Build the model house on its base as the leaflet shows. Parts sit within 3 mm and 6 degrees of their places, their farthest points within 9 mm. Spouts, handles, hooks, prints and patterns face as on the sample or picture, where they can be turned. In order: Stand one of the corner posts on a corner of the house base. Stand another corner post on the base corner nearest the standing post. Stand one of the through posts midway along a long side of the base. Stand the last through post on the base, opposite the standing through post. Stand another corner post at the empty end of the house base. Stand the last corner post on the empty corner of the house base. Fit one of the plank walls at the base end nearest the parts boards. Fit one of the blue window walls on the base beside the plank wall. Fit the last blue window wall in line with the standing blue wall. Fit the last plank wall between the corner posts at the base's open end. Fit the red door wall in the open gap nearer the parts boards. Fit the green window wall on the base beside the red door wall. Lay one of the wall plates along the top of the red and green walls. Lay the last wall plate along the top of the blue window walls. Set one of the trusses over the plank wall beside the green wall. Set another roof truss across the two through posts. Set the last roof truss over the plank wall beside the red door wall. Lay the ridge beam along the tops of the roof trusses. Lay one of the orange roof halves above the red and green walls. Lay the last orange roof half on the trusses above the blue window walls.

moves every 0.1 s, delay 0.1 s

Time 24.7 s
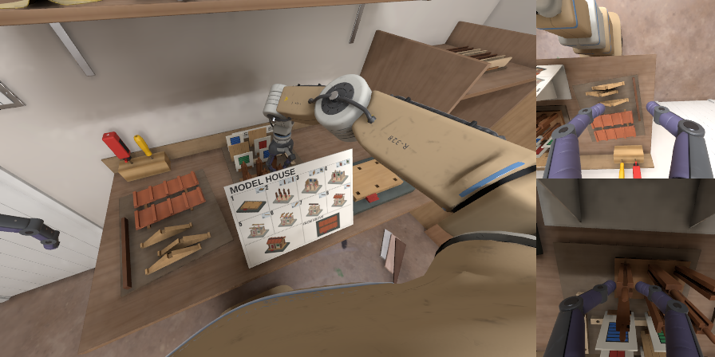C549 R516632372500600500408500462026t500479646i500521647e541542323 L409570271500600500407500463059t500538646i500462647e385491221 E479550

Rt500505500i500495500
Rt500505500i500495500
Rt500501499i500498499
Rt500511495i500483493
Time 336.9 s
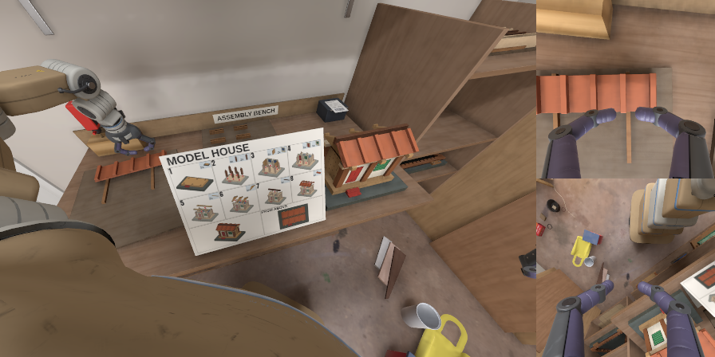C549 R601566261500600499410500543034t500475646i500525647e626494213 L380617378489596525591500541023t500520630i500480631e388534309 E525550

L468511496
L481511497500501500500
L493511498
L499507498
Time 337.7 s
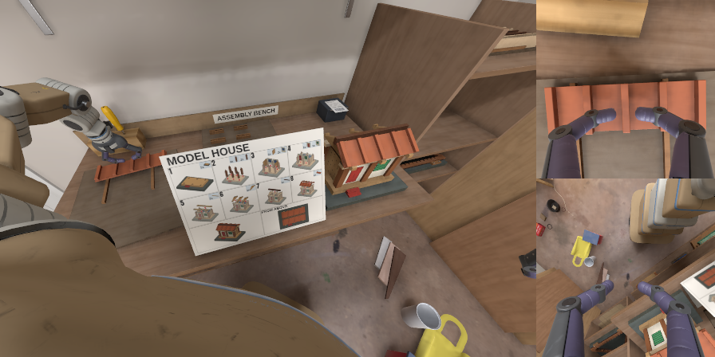C549 R601566261500600499410500543034t500475646i500525647e626494213 L366626377490597524592500538023t500520630i500480631e390538312 E525550

L499513499500499501500
L499515498
L500511498
L501505498
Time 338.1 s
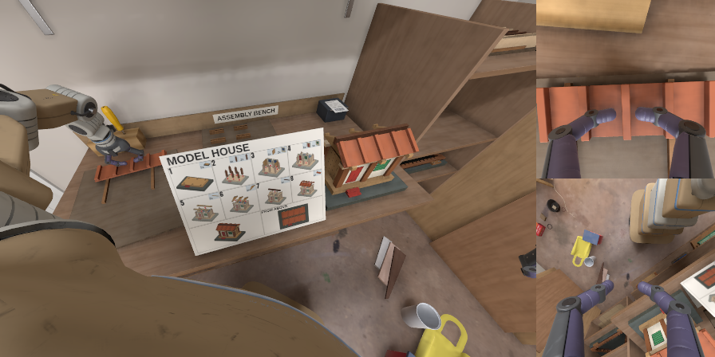C549 R601566261500600499410500543034t500475646i500525647e626494213 L365631377489597523592501539023t500520630i500480631e392541313 E525550

hold
hold
hold
Lt500494500i500505500
hold
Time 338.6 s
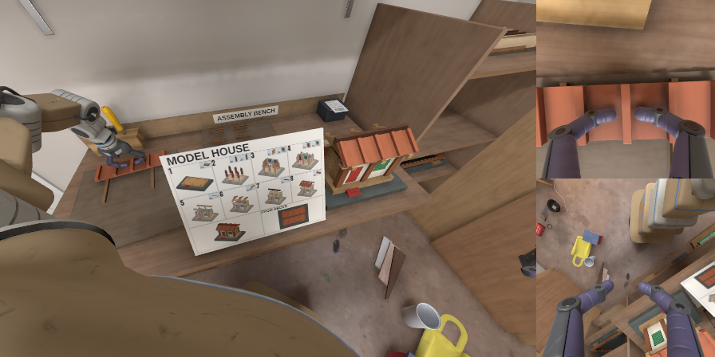C549 R601566261500600499410500543034t500475646i500525647e626494213 L365632377489597524592501539023t500520630i500480630e392542313 E525550

hold
Lt500497501i500504501
Li500504501
Lt500498500i500504500
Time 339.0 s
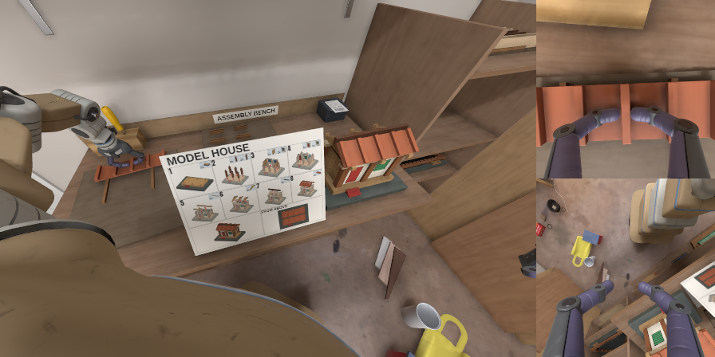C549 R600566261500600499410500543034t500475646i500525647e626494213 L365632377489597524592501539012t500514630i500485630e392542313 E525550

Lt500502500i500501500
Lt500496496i500510494
Lt500489493i500518488
Lt500485490i500523484
L501493499t500489493i500517489
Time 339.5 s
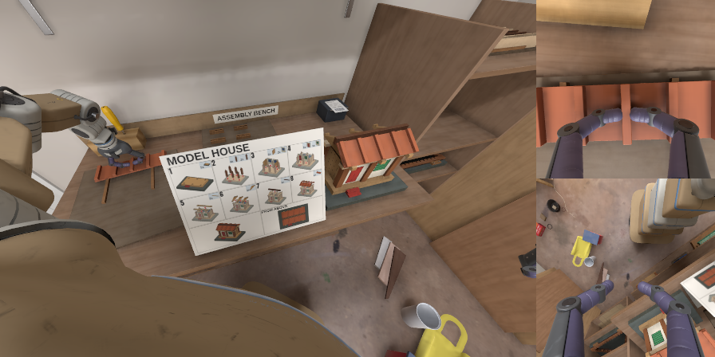C549 R601566261500600499410500543034t500475646i500525647e626494213 L365633377489597524592501539007t500513629i500489629e392542313 E525550

L502486498t500491496i500513493
L509481496t500493497i500510495
L521481494499501499500
L535484492498501499500t500492495i500513492
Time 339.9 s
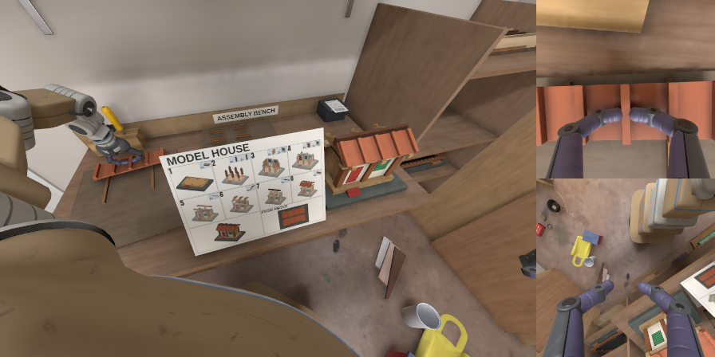C549 R601566261500600499410500543034t500475646i500525647e626494213 L366629377489597524592501539006t500512629i500489630e390539311 E525550

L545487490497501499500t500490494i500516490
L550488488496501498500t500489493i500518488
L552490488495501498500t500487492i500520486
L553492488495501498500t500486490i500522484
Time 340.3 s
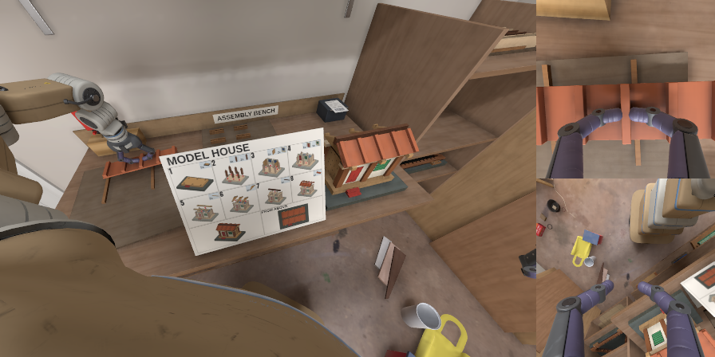C549 R601566261500600499410500543034t500475646i500525647e626494213 L384623374491597520593500538006t500512629i500489630e387536309 E525550

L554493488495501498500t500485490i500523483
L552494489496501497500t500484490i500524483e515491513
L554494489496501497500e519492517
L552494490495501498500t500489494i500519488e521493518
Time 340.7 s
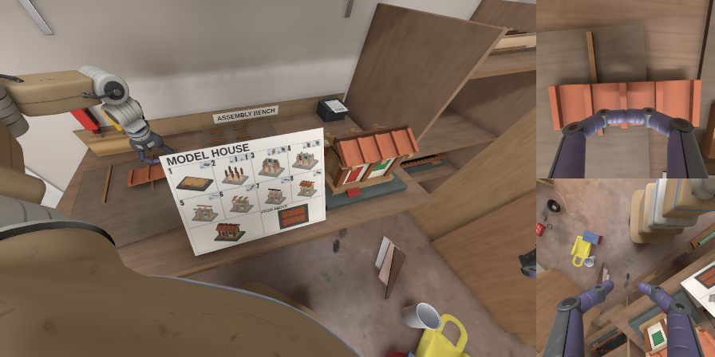C549 R600566261500600499410500543034t500475646i500525647e626494213 L406621369494599515593500536000t500507626i500495626e391533312 E525550

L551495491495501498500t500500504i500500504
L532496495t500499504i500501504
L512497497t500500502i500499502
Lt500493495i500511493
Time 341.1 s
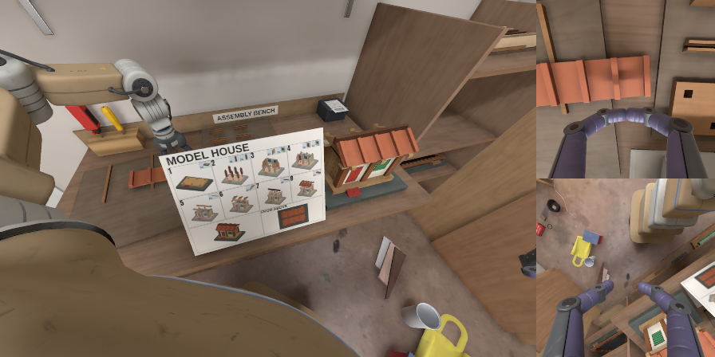C549 R600566261500600499410500543034t500475646i500525647e625494213 L425619366496599509594500535000t500508630i500494630e399531319 E525550

Lt500488491i500519486
Lt500492495i500513492
Lt500497497i500507496
L495500500499500500500t500500498i500503497
